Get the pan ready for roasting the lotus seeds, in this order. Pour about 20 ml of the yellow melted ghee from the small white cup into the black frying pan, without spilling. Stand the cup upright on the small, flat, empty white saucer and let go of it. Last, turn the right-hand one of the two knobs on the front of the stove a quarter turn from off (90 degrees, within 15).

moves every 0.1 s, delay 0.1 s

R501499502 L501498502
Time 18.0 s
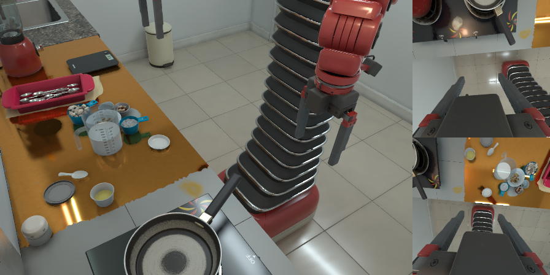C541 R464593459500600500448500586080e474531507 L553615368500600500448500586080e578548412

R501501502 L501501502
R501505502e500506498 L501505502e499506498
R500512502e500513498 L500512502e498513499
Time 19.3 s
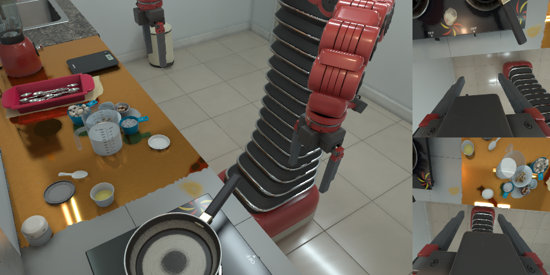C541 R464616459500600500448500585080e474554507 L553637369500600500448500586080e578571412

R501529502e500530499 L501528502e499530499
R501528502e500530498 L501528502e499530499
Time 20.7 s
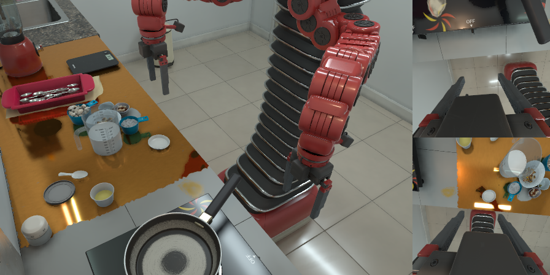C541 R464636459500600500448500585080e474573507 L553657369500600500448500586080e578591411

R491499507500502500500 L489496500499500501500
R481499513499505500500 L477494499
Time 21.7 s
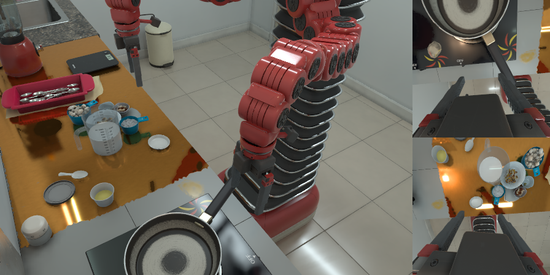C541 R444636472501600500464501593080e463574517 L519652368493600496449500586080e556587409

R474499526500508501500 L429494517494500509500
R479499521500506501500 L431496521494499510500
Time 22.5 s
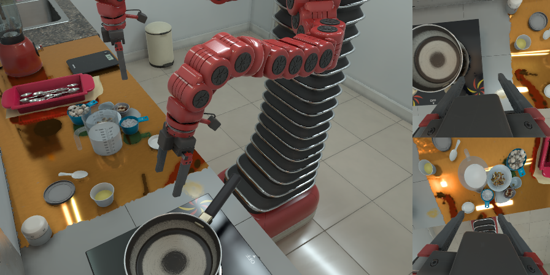C541 R433636481500600500474500596080e457573525 L473652380474595483447500585080e533591419

L438514532494500510500
L440517534495500509500
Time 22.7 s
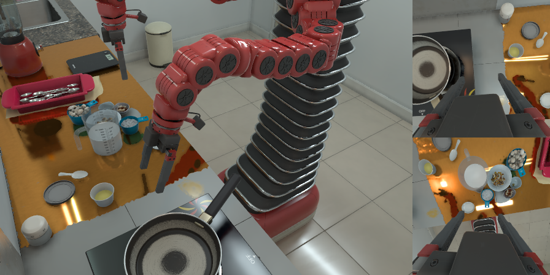C541 R433636482500600500474500596080e457573525 L463654384469593480447500585080e528593423

L441518534495500509500
R501499501 L444522535495500509500
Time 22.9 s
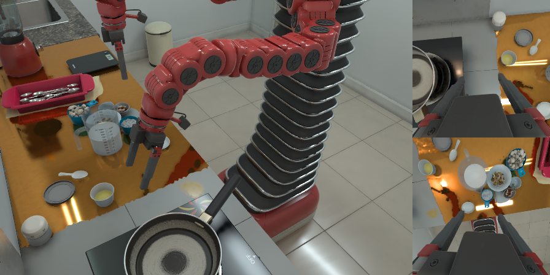C541 R433636482500600500474500596080e457573525 L450657391463590478447500585080e520596429

L448525534495500508500
L452526531495501508500
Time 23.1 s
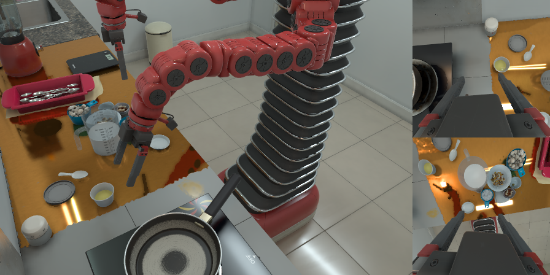C541 R433636482500600500474500596080e457573525 L440662396460588475447500585080e514597433

L458527528495501507500
L465527523496501506500
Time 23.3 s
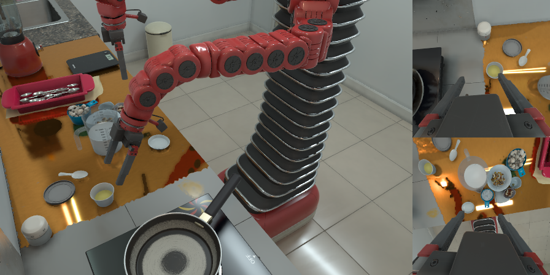C541 R433636482500600500473500596080e457573525 L433666401456586473448500585080e509600437

L474527519497500504500
L482525513498500503500
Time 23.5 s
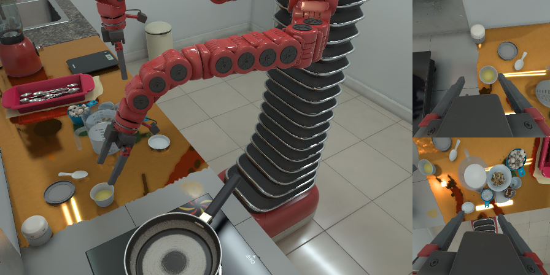C541 R433636482500600500473500596080e457573525 L428670404454585472448500585080e507601439

L488522509
L495519505
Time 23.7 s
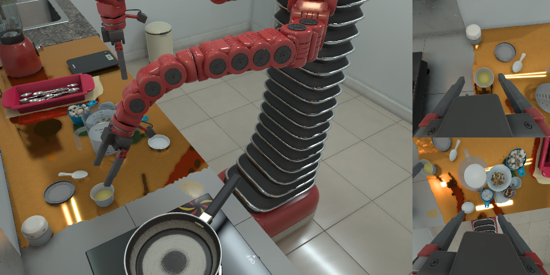C541 R433636482500600500473500596080e457573525 L425674406453584472448500585080e504603441

L499513502499500501500
L500507501
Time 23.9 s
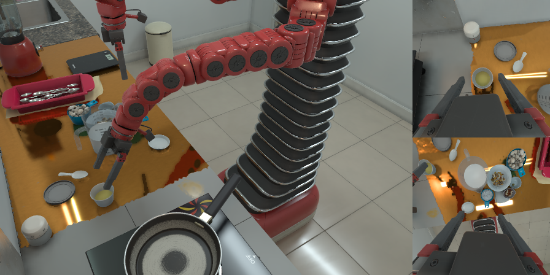C541 R433636482500600500474500596080e457573525 L424677406453583471448500585080e502605442

hold
hold
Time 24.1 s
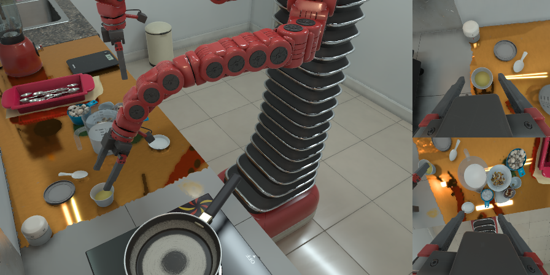C541 R433636482500600500474500596080e457573525 L424679406452583471448500585080e502606442

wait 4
R502498501 L502497502
hold
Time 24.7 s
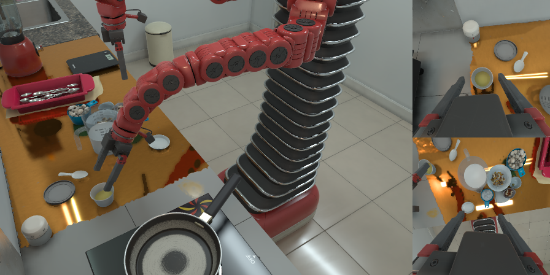C541 R433636482500600500474500596080e457573525 L424679406452583471448500585080e502606442

hold
L502498501
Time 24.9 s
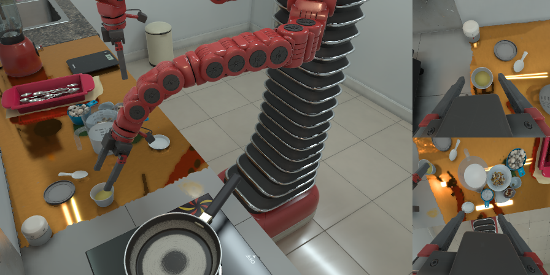C541 R433635482500600500473500596080e457573525 L424679406452583471448500585080e502605442

hold
hold
L501498501
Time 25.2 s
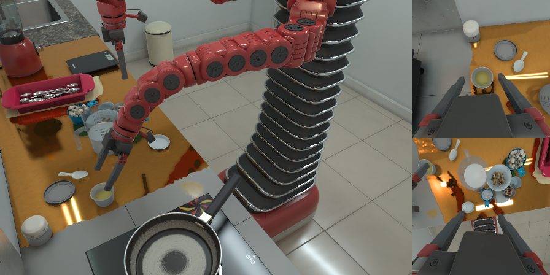C541 R434635482500600500474500596080e457573525 L424679406452583471448500585080e502605442

L500500501
L498503500
L496510499
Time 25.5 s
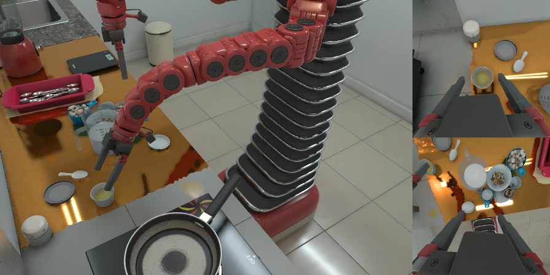C541 R434635482500600500473500596080e457573525 L424679406452583471448500585080e502606442

L495517497
L494523497
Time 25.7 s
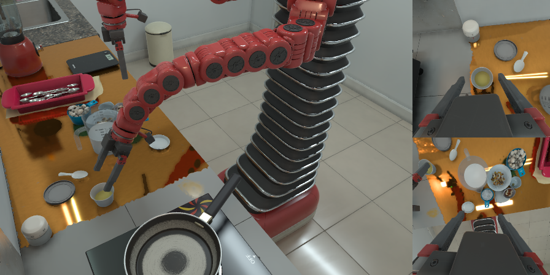C541 R434635482500600500474500596080e457573525 L424680406452583471448500585080e501607442

L494526497
L494525497
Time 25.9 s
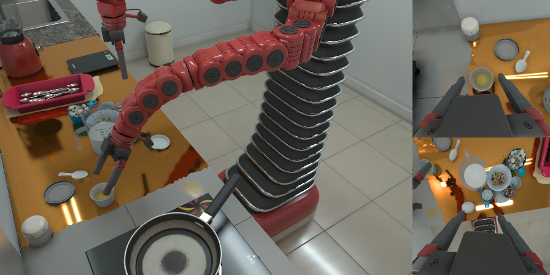C541 R434635482500600500474500596080e457573525 L423684405453583471448500585080e500610442

L496524497
L497520498
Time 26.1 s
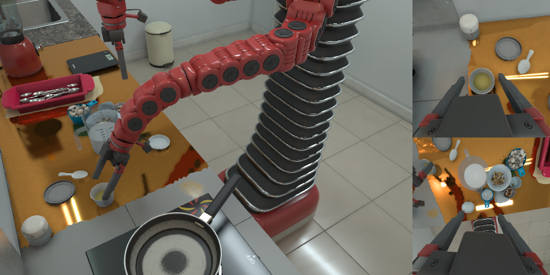C541 R434635482500600500473500596080e457573525 L421688405452583471448500585080e498614442

L497515498
L498511500
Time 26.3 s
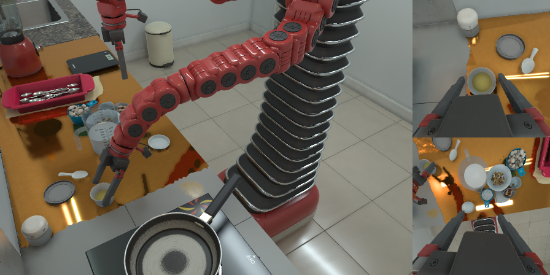C541 R433635482500600500473500596080e457573525 L420692404453583471448500585080e497619443

L500508500
L501504500
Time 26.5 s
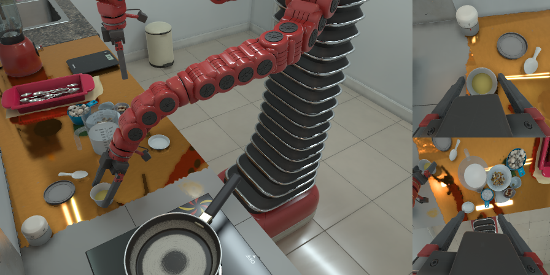C541 R434635482500600500473500596080e457573525 L420695404452583471448500585080e496621444

hold
hold
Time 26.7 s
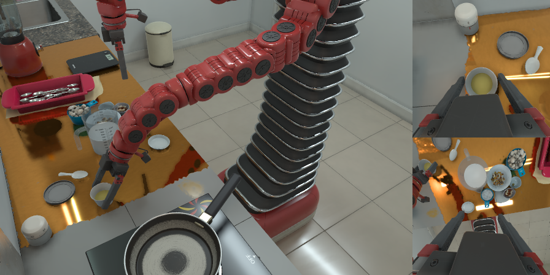C541 R433635482500600500474500596080e457573525 L419696404452583471448500586080e495622444

hold
L502498502500500501497
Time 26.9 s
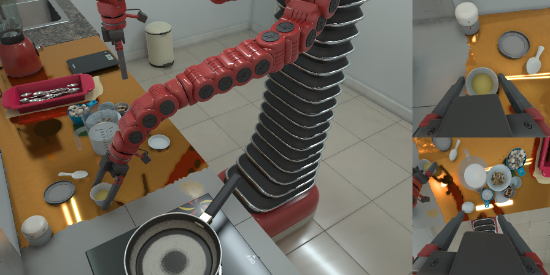C541 R434635482500600500474500596080e457573525 L419696403452583471448500585080e495622444

L502498502
L502498501500500500497
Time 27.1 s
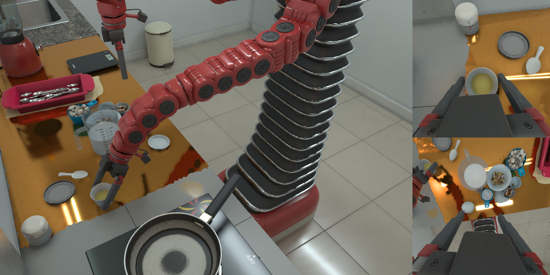C541 R433635482500600500474500596080e457573525 L419696403452583471448500585077e495622445

hold
L502498501500500500497
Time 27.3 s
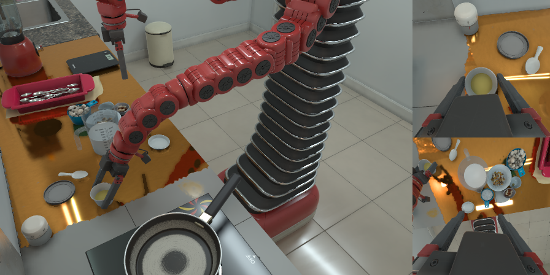C541 R433635482500600500474500596080e457573525 L419696404452583471448500585074e495623444

R501499501
L503498501500500500497
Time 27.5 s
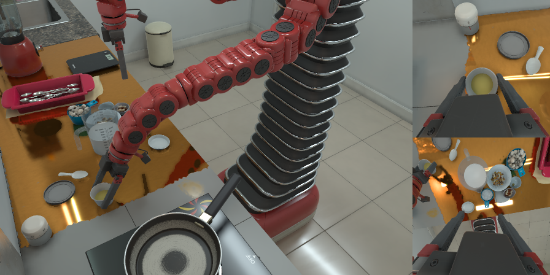C541 R433635482500600500474500596080e457573525 L419696403452583471448500585071e495622445

hold
L502497502500500500497
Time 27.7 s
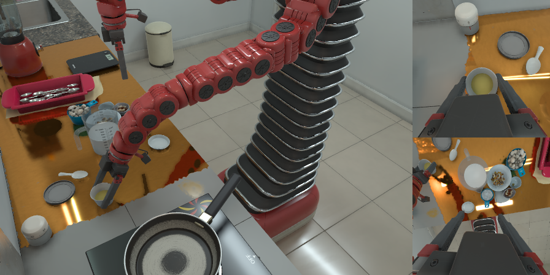C541 R434635482500600500473500596080e457573525 L419696403452583471448500585068e495622444

hold
L502498502500500500497
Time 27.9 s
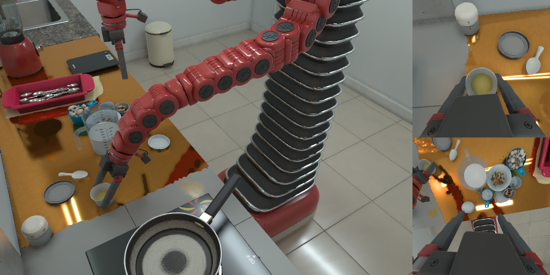C541 R434635482500600500473500596080e457573525 L419696403452583471448500585066e495622444

hold
hold
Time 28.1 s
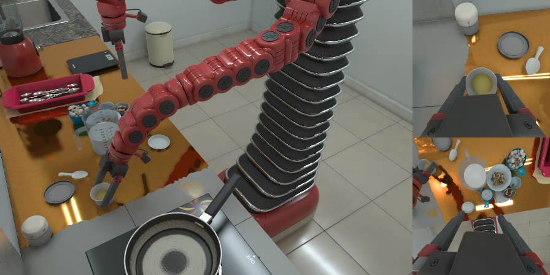C541 R433635482500600500474500596080e457573525 L419696403452583471448500585065e495622444

hold
hold
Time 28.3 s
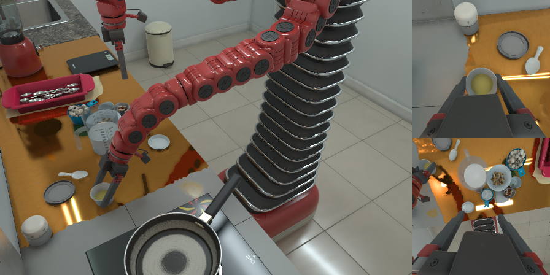C541 R433635482500600500474500596080e457573525 L419696404452583471448500585065e495622445

hold
L503498501
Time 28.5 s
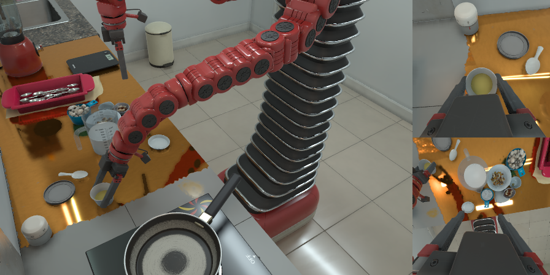C541 R433635482500600500474500596080e457573525 L419696404452583471448500585065e495622445

L504498502
hold
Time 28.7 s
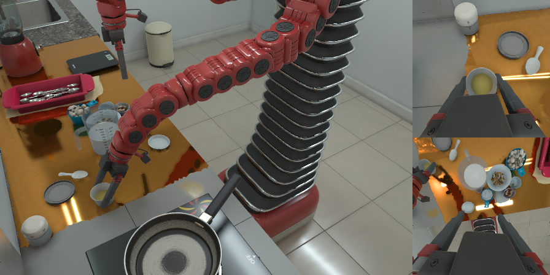C541 R433635482500600500474500596080e457573525 L419696403452583471448500585065e495622445

hold
hold
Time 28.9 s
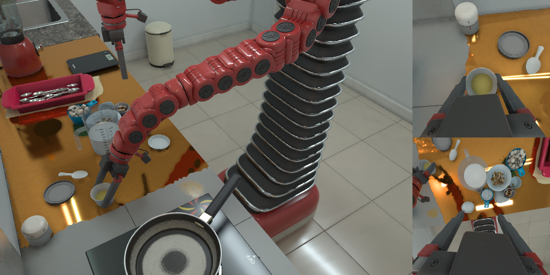C541 R433635482500600500474500596080e457573525 L420696403452583471448500585065e495622444

hold
L503494500
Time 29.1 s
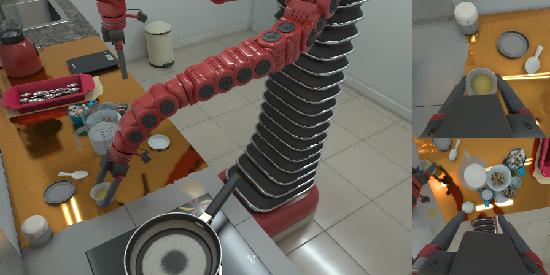C541 R433635482500600500474500596080e457573525 L420696404452583471448500586065e495622444

L503490499500499501500
L504482498
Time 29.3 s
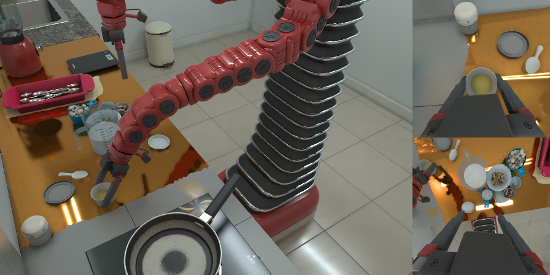C541 R433635482500600500474500596080e457573525 L420696404452583471448500585065e495622444

L505475498500498501500e507490495
L509466495500497500500e509486493
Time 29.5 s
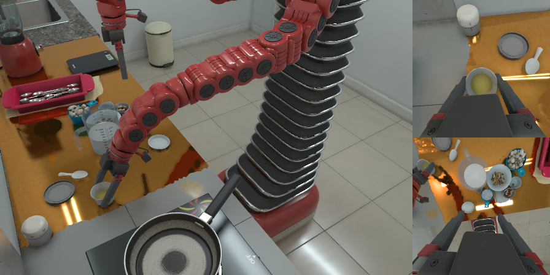C541 R433635482500600500473500596080e457573525 L420694403452583471448500585065e496621443

L513461490500495500500
L521457482500493499500
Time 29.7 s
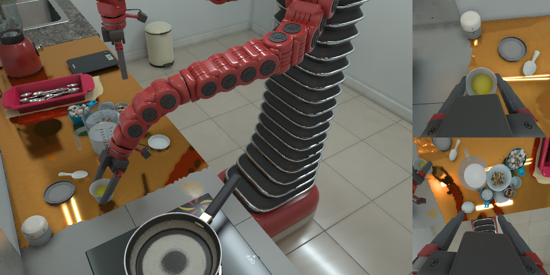C541 R434636482500600500474500596080e457574525 L421688402453583470446500584065e499617442

L528455473500489500500
L536455464500486500500
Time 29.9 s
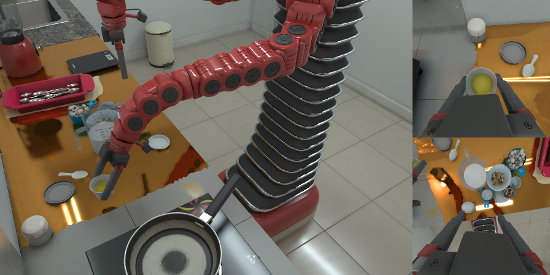C541 R433635482500600500474500596080e457574525 L423683400453583468444500583065e501616441

L542459459501483500500
L545459455500482500500
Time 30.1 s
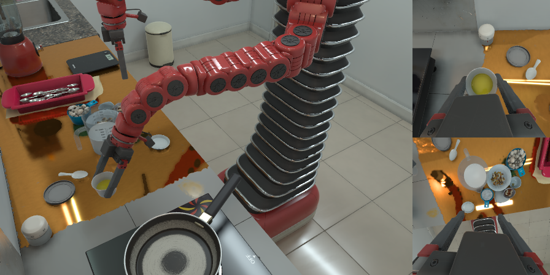C541 R434635482500600500473500596080e457574525 L430673393456582464436500577065e507613439

L546460455500480499500
L548459455500479499500
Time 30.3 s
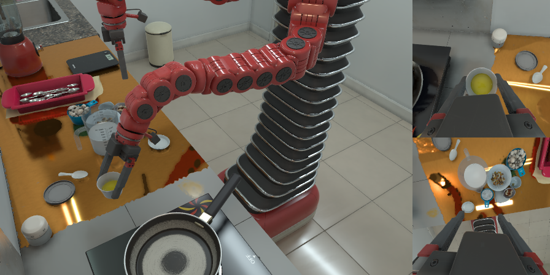C541 R434635482500600500473500596080e457574525 L435669388459582461430499572065e508612438

L547458457500478499500
L548456459500478500500
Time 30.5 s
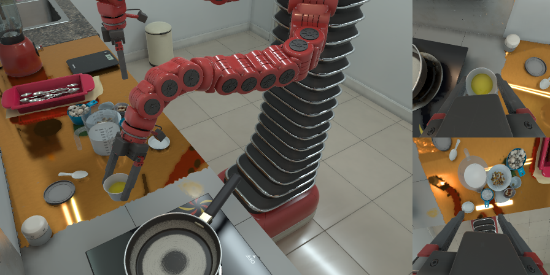C541 R434635482500600500473500596080e457574525 L443662381464583457423500563065e511611436

L549456459500477500500
L550460460500477499500
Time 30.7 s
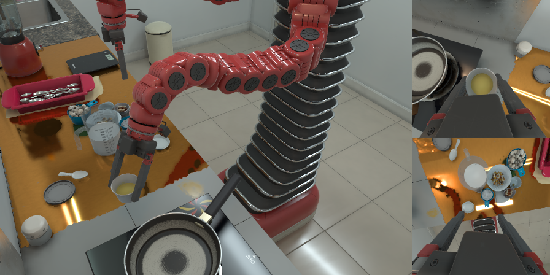C541 R434635482500600500473500596080e457574525 L450656374469583453416499554065e512609434

L550467460500477499500
L549478463500479499500
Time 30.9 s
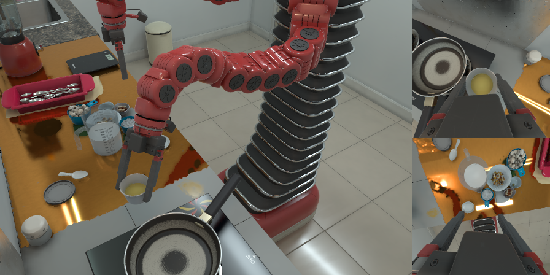C541 R434635482500600500473500596080e457574525 L459649367475583449409499543065e514606432

L546488466500482500500
L542500471500485499500
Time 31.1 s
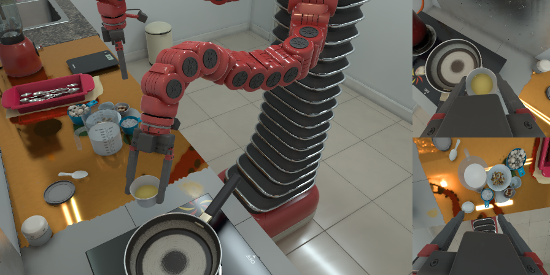C541 R434635482500600500473500596080e457574525 L467644361482583447405499531065e515603429

L536506475500488499500
L530508480499490499500
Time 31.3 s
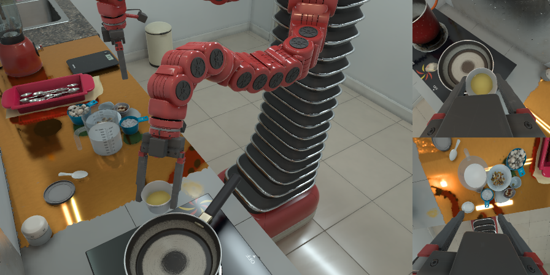C541 R434635482500600500474500596080e457574525 L474644356487583446403499522065e517603426

L523508485499493500500
L517507490499495500500
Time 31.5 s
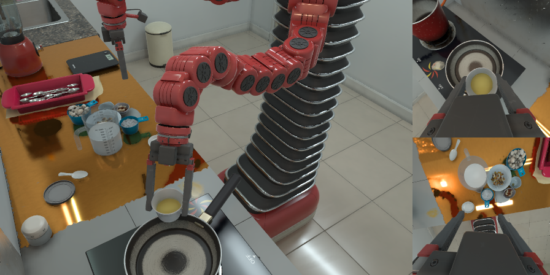C541 R434635482500600500474500596080e457574525 L479646352491583445401500516065e518604424

L512504493
L507501496500498500500
